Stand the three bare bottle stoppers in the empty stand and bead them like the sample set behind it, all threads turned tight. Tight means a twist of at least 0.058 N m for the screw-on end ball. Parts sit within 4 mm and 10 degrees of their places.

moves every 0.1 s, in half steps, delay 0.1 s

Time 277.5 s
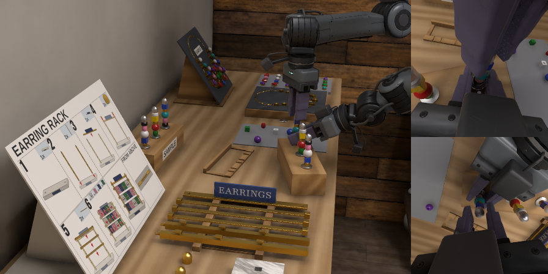C521 R557629628500600500545500411024e624574674 L555644629420550533538500593026e657559571

R501500498500444500475e501500498
R500500500500472500500
hold
hold
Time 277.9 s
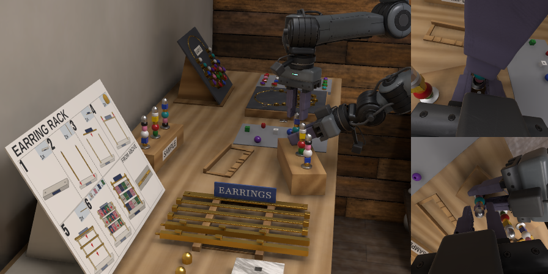C521 R557629628500600500581500441024e624575674 L555644629420550533538500593026e657559571

hold
hold
hold
hold
R500500500500546500500
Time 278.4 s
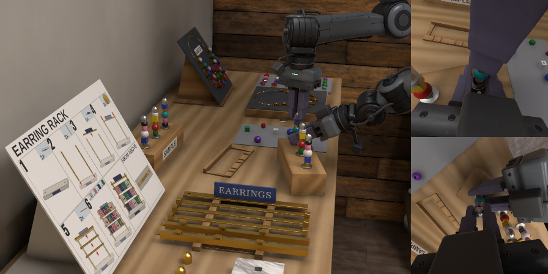C521 R557629628500600500581500441015e624575674 L555644629420550533538500593026e657559571

R500500500500594500500
R500500500500608500500
R500500500500608500500
R500500500500608500500
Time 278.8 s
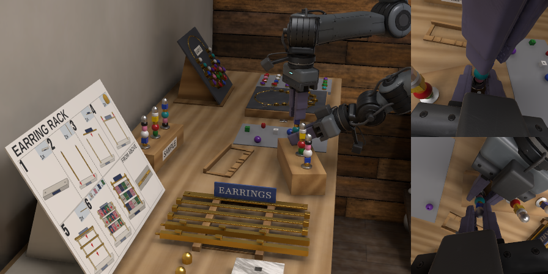C521 R557629628500600500526500404015e625575678 L555644629420550533538500593026e657559571

R500500500500608500500
R500500500500608500500
R500500500500608500500
R500500500500608500500
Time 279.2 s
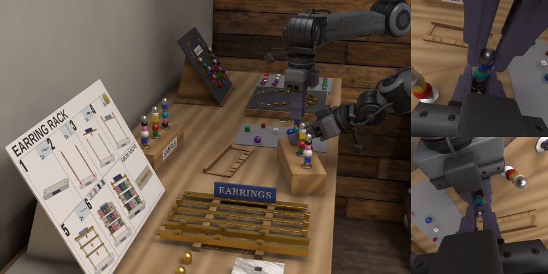C521 R557629628500600500446500416015e625575683 L555644629420550533538500593026e657559571

R500500500500608500500
R500500500500608500500
R500500500500608500500
R500500500500608500500
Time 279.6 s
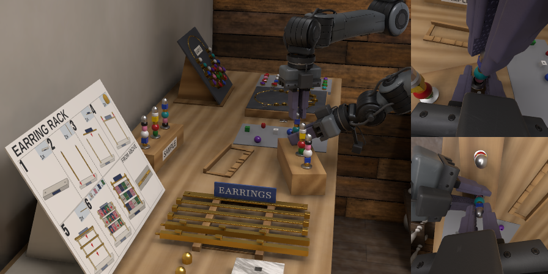C521 R557629628500600500401500484015e625575688 L555644629420550533538500593026e657559571

R500500500500608500500
R500500500500608500500
R500500500500608500500
R500500500500608500500
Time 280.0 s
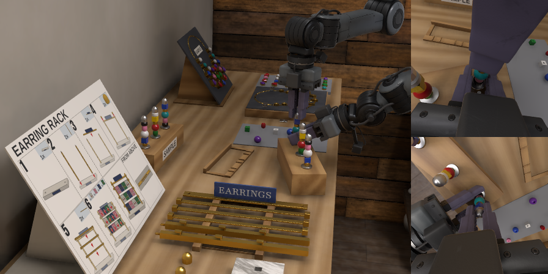C521 R557629628500600500422500563015e622575691 L555644629420550533538500593026e657559571

R500500500500608500500
R500500500500608500500
R500500500500606500500
R500500500501606498500
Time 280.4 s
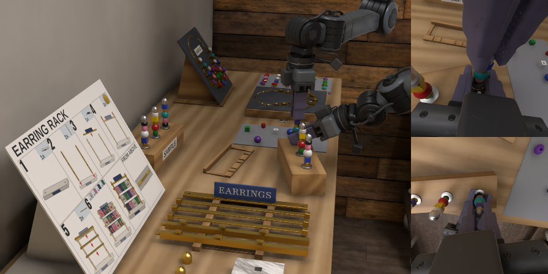C521 R557629628500600500494500600015e619575693 L555644629420550533538500593026e657559571

R500500500501608498500
R500500500500608500500
R500500500500608500500
R500500500500608500500
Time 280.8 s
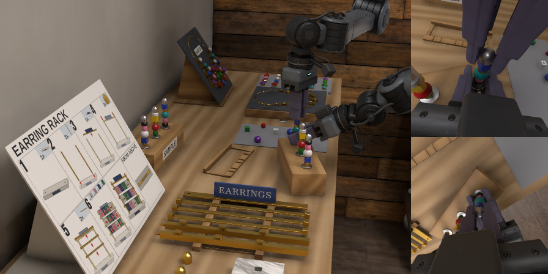C521 R557629628500600500570500571015e614575694 L555644629420550533538500593026e657559571

R501500498500608500500e465496495
R500500500500608500500
R500500500500606500500
R500500500500600500500e487500499
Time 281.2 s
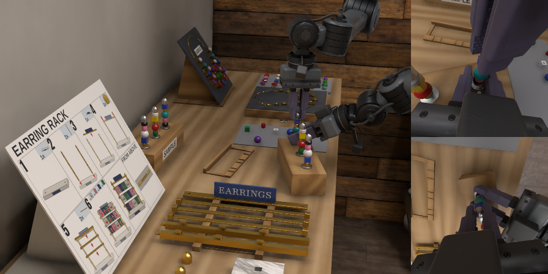C521 R557629628500600500600500496015e607575693 L555644629420550533538500593026e657559571

R500500500500590500500e498500499
R500500500500578500500e503500499
R500500500500568500500
R500500500500556500500e500502500
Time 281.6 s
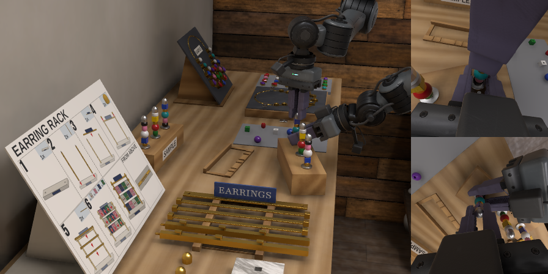C521 R558629628500600500577500436015e605574693 L555644629420550533538500592026e656559571

R500500500500546500500
R500500500500538500500
R500500500500530500500
R500500500500518500500e503500499
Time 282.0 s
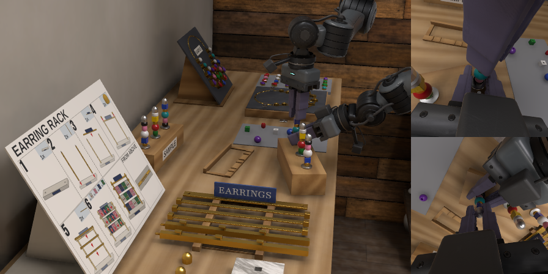C521 R557629628500600500552500414014e604574693 L555644629420550533538500592026e656559571

hold
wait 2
R500500500500500500510
hold
hold
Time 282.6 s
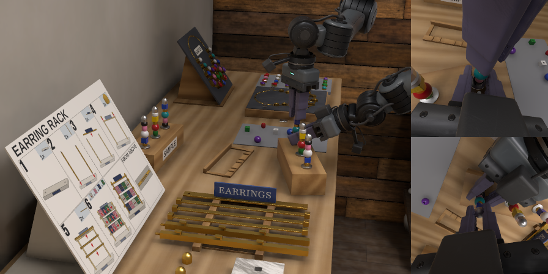C521 R558629628500600500547500412014e605574693 L555644629420550533538500592026e656559571

hold
hold
hold
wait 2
R500486500500482500500 L500500500500500500514
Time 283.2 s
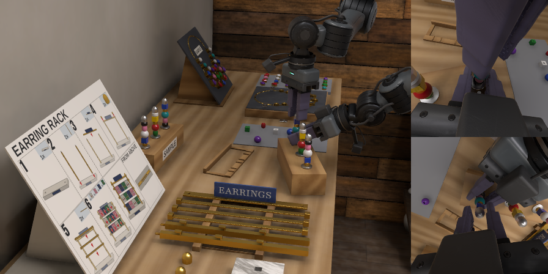C521 R558629628500600500547500412024e605574693 L555644629420550533538500593026e656559571

R500468500500462500500
R504452506500436500500
R512444512500412500516 L503498499
R531454529500402500500 L516492494
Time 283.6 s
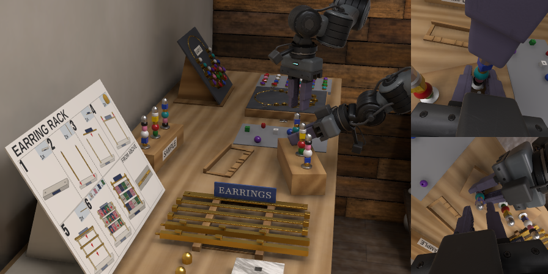C521 R558621629500600500577500436024e601573698 L555644629420550533538500593026e657559571

R546468545501400498500 L534486487
R555478549501400498500 L557482475
R555480549500404500500 L565476472
R548482545500420500500 L562474475
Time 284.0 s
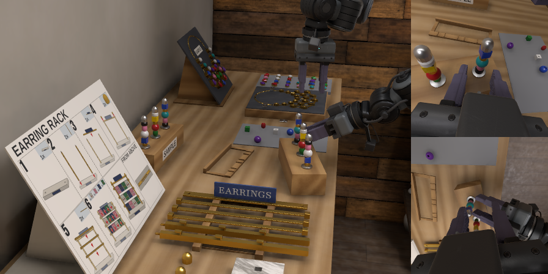C521 R568614638500600500600500508040e606571711 L564640625420550533538500593040e662555568

R540486542501440498500 L558476478
R531490529501464498500 L547482479
R522492519500482500500 L533486486
R509496510 L516492494
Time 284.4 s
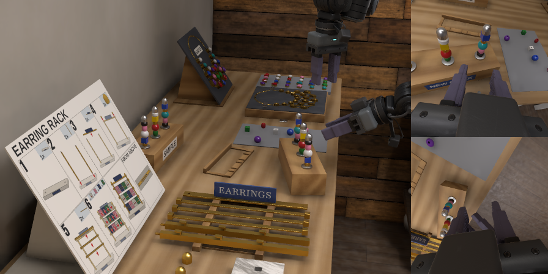C521 R577611646500600500589500546040e614567722 L576636621420550533538500593040e671546562

hold
hold
hold
hold
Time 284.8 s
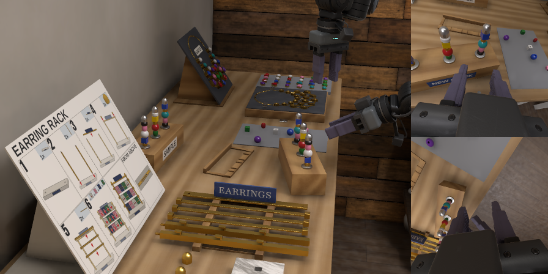C521 R577611647500600500588500547040e615566724 L577635620420550533538500593040e672545561

hold
hold
hold
hold
